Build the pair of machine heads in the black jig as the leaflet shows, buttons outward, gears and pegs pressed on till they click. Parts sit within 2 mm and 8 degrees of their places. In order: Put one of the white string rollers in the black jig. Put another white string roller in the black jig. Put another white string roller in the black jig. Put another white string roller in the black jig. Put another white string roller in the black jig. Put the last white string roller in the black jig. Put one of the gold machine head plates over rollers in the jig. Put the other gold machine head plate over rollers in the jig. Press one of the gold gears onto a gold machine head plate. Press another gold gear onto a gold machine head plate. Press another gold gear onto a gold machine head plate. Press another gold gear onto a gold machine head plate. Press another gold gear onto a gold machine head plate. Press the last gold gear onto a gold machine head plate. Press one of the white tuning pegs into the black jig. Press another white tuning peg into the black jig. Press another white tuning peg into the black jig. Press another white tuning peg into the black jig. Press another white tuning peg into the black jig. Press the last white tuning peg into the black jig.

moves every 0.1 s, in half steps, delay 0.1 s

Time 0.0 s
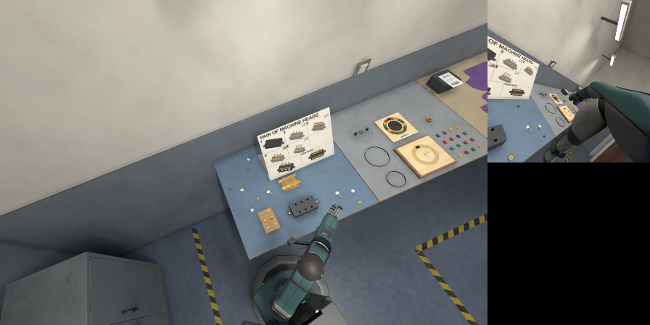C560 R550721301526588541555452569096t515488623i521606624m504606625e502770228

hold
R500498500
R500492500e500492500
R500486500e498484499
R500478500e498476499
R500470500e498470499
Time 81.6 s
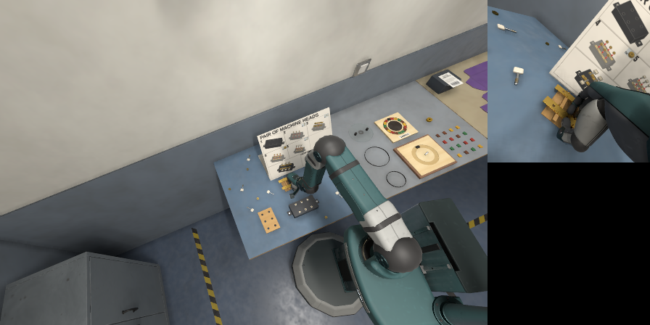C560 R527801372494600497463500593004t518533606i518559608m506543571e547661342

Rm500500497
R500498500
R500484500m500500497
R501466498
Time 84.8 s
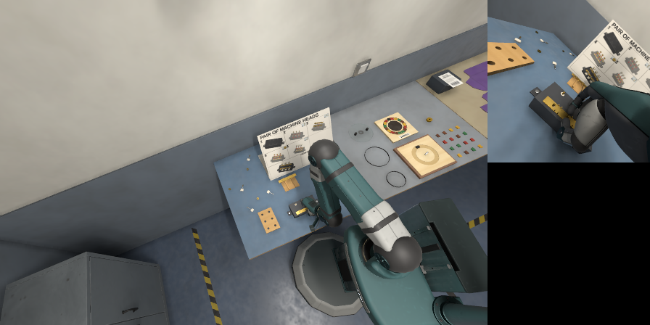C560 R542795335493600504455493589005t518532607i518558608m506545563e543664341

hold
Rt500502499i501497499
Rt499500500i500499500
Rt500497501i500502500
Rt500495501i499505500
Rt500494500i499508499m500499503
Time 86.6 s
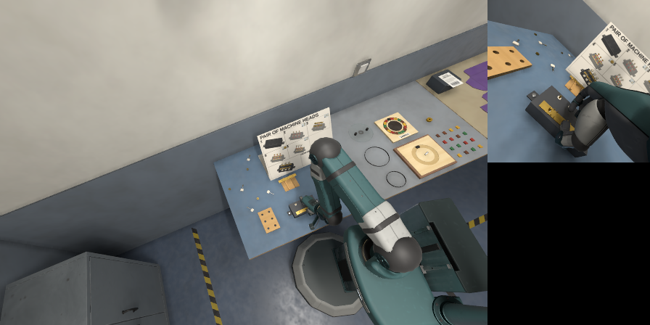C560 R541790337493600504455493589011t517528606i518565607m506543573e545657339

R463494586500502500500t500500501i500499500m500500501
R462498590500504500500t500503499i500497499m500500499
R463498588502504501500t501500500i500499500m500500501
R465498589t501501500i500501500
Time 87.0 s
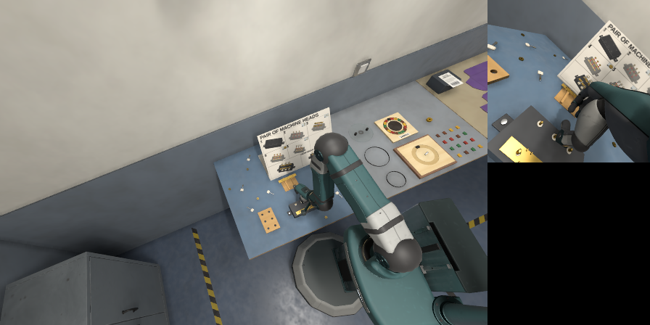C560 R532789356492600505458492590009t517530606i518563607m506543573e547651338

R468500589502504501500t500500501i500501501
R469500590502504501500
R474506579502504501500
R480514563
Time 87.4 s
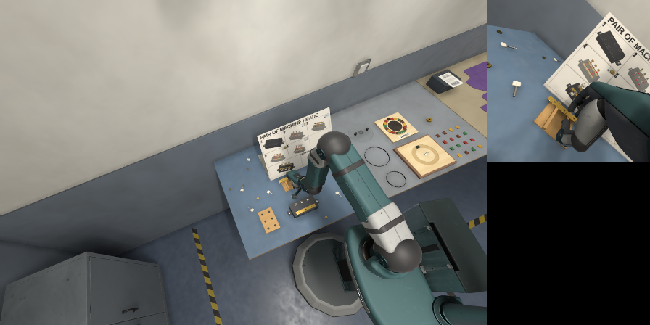C560 R526789373492599506460491591009t518530606i518564608m506543574e548652339

R488520540
R495524518
R498520506
R500512500
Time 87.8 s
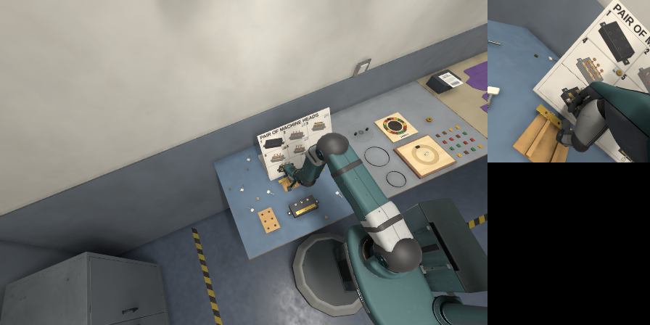C560 R522794383492599506461491591009t517530607i518564608m506543574e548657341

R501504498
R501502498
hold
hold
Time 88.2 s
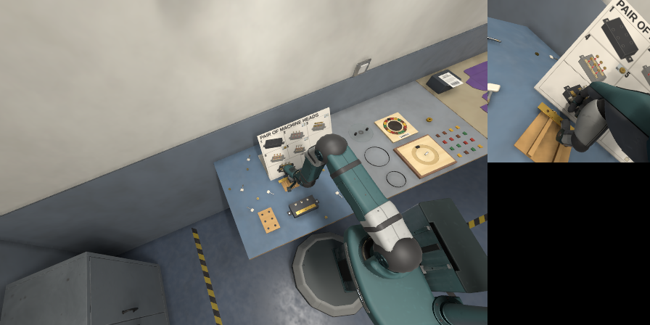C560 R522795383492599507461491591009t517530607i518564608m506543574e548659342

R500506500
R500514500
R500520500
R500522500
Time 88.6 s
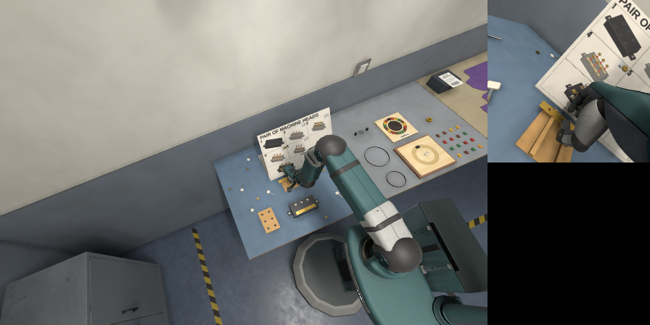C560 R522798383492599506461491591009t517530607i518564608m506543574e548661342

R500520500
R500514500
hold
R500504500
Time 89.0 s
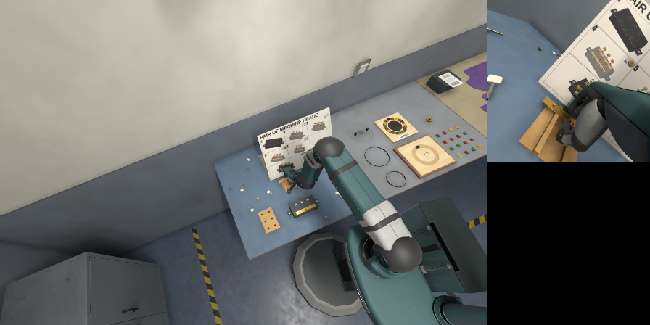C560 R522801383491599507461490591009t517530607i518564608m506543574e548664343

hold
Rt500505500i500495500
hold
Ri500495500
Rt500501500i500499500
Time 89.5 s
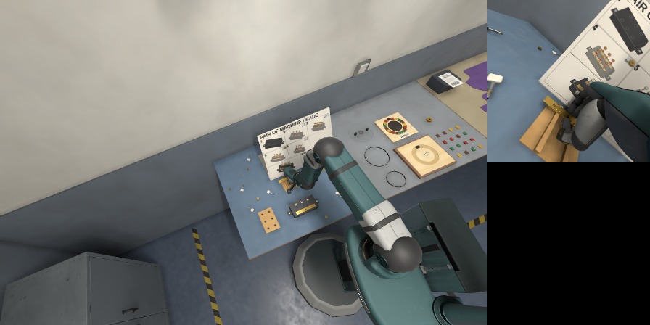C560 R522801383492599507461490591004t517533607i518561608m506543574e548665343

Rt500499499i500498499
Rt501501498i501496498m500500497
hold
Rt501503498i501496498m500500497
Rt500503499i501496498m500500497
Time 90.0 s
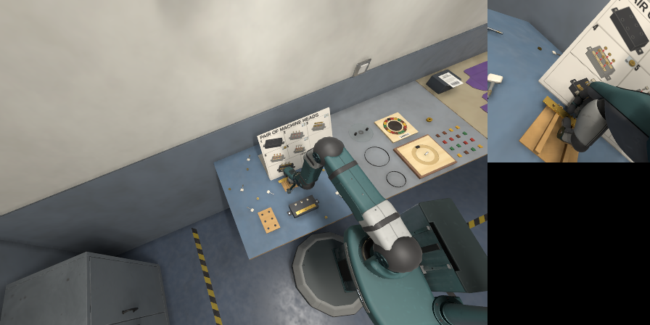C560 R522801383492599507461491591003t518533606i518559608m506543571e548665343

Rt500504499i501495498m500500497
Rm500500497
R500492500m500500497
R500474500
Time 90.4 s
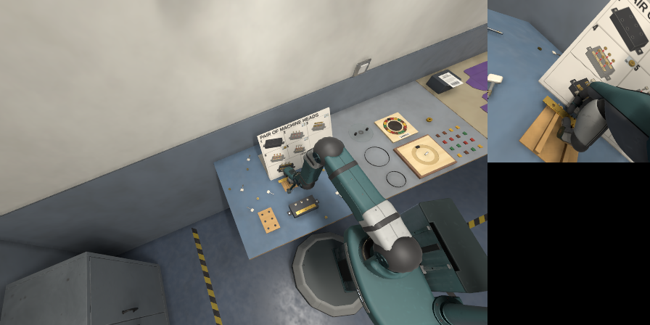C560 R522801383492599507461491591003t518533606i519559608m506543568e548665343

R500452500m500500497
R502430501
R502426497499494494500
R501438491497484483500m500501498
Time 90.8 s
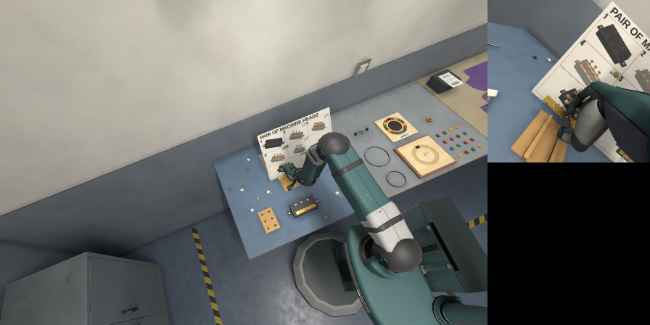C560 R523789383492599507460491591003t518533606i519559608m506543564e549655341

R499460483494470472500
R501484477490456460500
R502496472488446456500
R503500471486440455500
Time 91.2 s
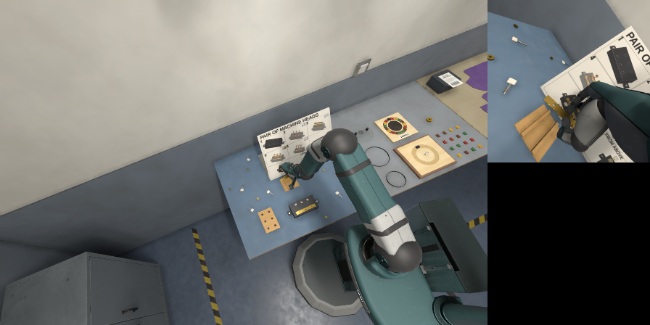C560 R524782379515599503437507577004t518533607i519559608m506544563e549644336

R503500471484438458500
R504502469485436461500
R505502470483434465500
R507502468480434468500
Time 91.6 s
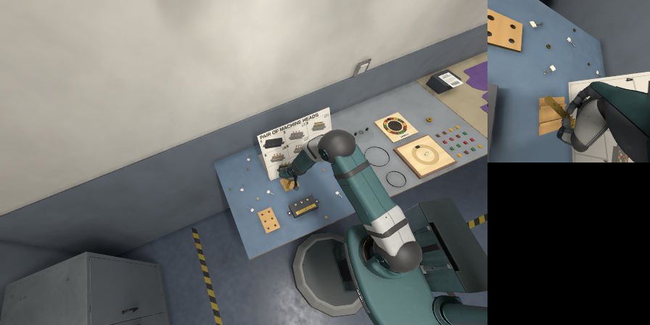C560 R526782371545589508414541532004t518533607i519559608m506544563e546641332

R507502468479434470500
R509502468479432474500
R509500468477432477500
R511500469476432479500
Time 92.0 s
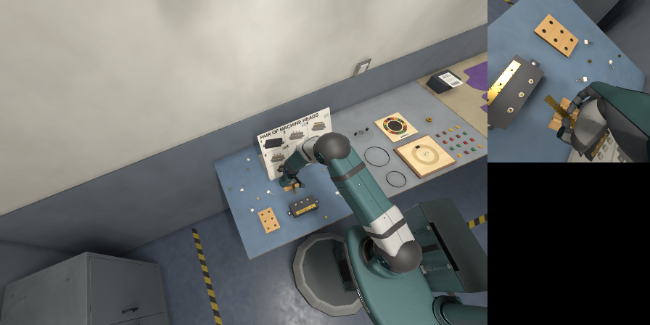C560 R529782365555581521422559479004t518533607i519559608m506544563e543643331

R511500469472432481500
R513500470469432485500
R515500469467434488500
R514500471465434491500
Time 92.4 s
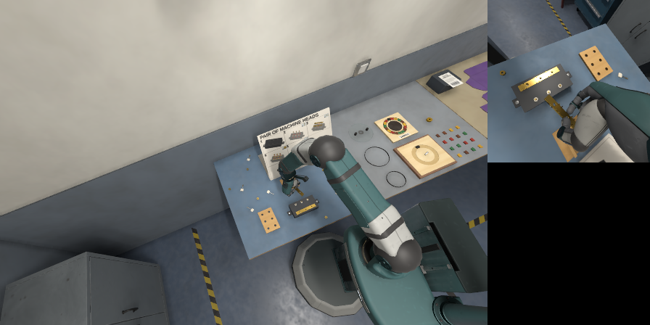C560 R531782359551580531448558437004t518533607i519559608m506544563e541645331

R514498471463436495500
R514498471461436498500
R516498472457438500500
R516498472455440504500
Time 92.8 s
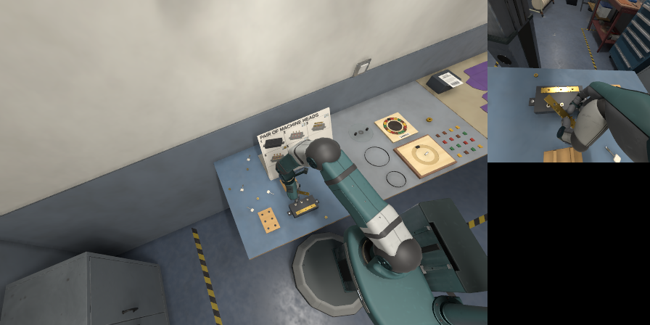C560 R534782353538588529489535407004t518533607i519559608m506544563e539648331

R516500472452444507500
R514500476451448509500
R512506479457458510500
R508520484467470510500
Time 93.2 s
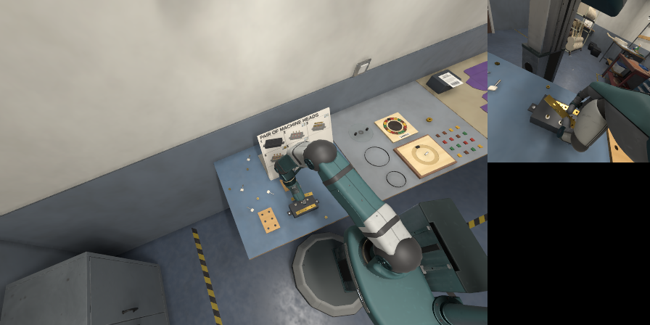C560 R537782346524597508529501404004t518533607i519559608m506544563e538654333

R505532489478482507500
R503536495489492502500
R501532498
R500522500500498500500
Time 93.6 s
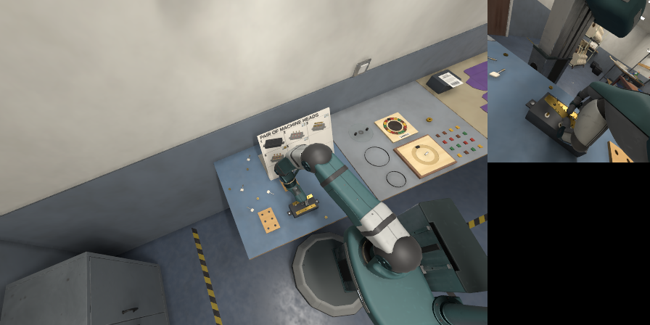C560 R538790344521598497540489409004t518533607i519559608m506544563e537664336

R498512499
hold
R500500500
hold
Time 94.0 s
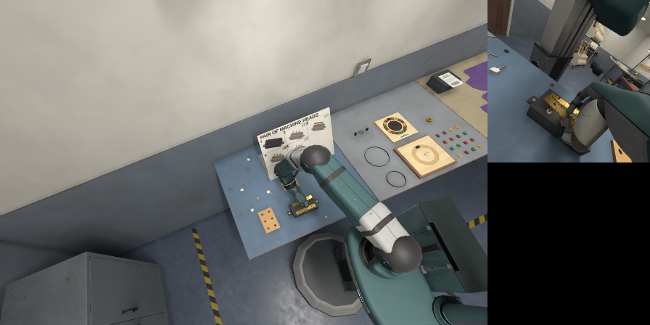C560 R538791344520598497541489409004t518533607i519559608m506544563e536665336

R502498501500500500500
R500498500
R499496497499498502500
R499498497496496502500
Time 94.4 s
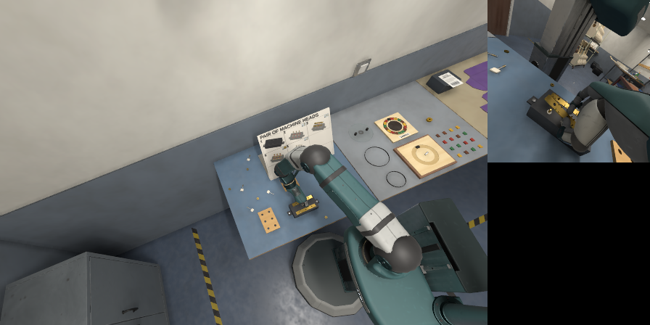C560 R538791344520598497541489409004t518533607i519559608m506544563e536665336

R500502500
R500508500
R500512500
R501512498
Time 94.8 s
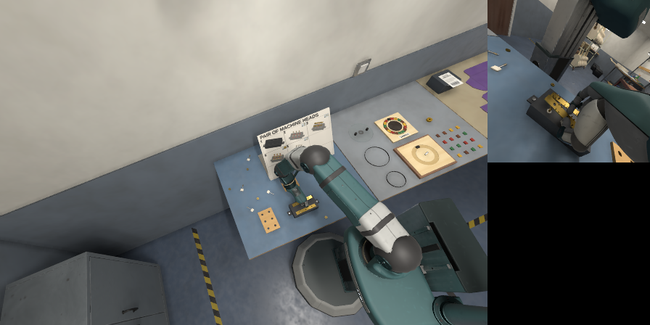C560 R538792344519598496542488410004t518533607i519559608m506544563e536666337

R501510498
R500510500
R500510500
R500508500
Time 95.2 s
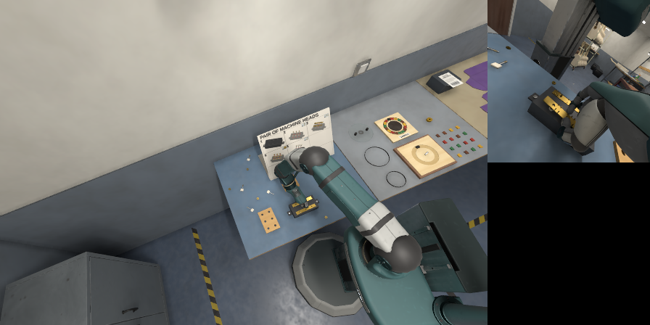C560 R538795344519598496542488410004t518533607i519559608m506544563e536668337

hold
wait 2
Rt499502499i500497498
Rt500501500i500499500
Rt500499500i500501500
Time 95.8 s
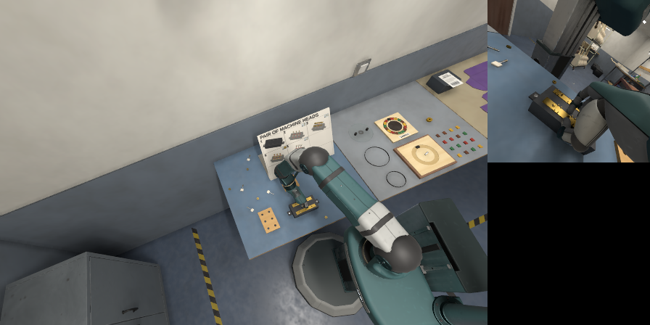C560 R538795344519598496542488410004t518533606i518559608m506544563e536669337

Rt500496500i500504500
Rt500494500i500507500m500500501
Rt499493501i499506500m500499505
R500500500t499494501m500498507
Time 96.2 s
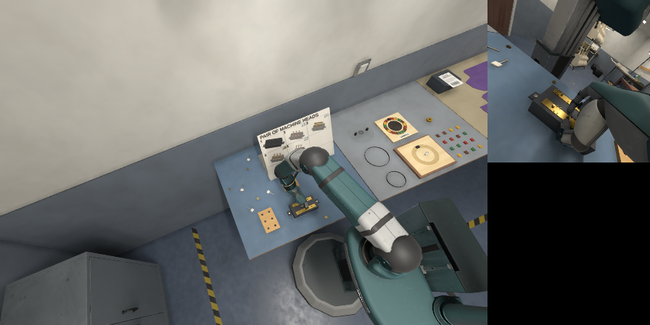C560 R538795343519598496542488410011t518528606i518565608m506544564e536669337

Ri499501499m500499507
Rt499497501m500500506
Rm500501504
Rt499499501m500501503
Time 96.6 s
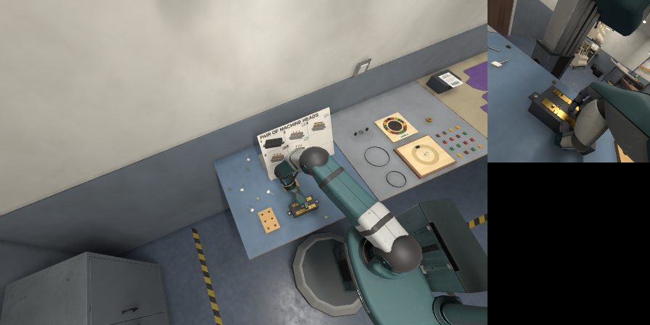C560 R538795343519598496542488410015t517525606i517566608m506543572e536669337

hold
hold
R500478500t500500501
R497454501503502499500t500501500i500501500
R487446508512508496500
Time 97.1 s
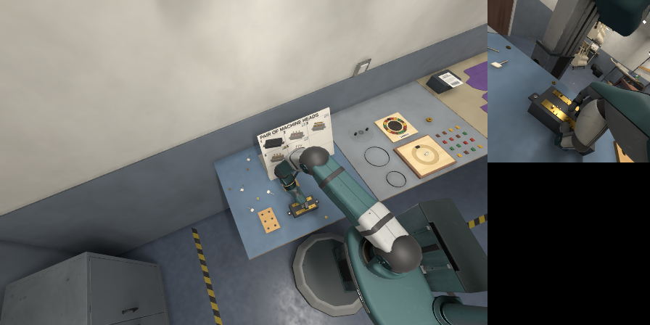C560 R538793344519598496542488410015t517525607i517566608m506544574e536667337

R473450516523516491500t500502499
R452470526537528488500
R434492535548542486500
R424500539553550489500
